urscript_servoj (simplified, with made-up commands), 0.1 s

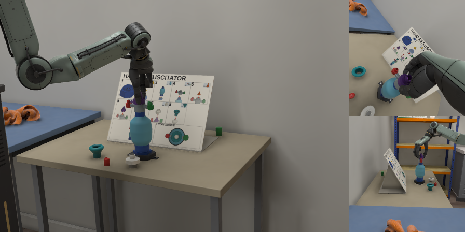R joints 42 4 106 33 -93 -58, 485 -200 990, 0 0 -100, 92 40 0, 36, tips 20 28 149, 31 83 150, 8 83 150, -13 49 79. Torso joints 822. Base. Camera -890 -992 1328, 87 42 -25, 42 -91 -4
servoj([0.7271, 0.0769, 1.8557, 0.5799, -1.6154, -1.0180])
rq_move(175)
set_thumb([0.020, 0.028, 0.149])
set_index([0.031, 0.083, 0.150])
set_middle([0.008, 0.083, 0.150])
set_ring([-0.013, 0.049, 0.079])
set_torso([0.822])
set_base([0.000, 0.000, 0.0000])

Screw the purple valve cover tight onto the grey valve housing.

servoj([0.7185, 0.0562, 1.8806, 0.5500, -1.5819, -0.9434])
rq_move(213)
set_thumb([0.024, 0.065, 0.136])
set_index([0.029, 0.064, 0.145])
set_middle([0.007, 0.065, 0.143])
set_ring([-0.013, 0.048, 0.076])
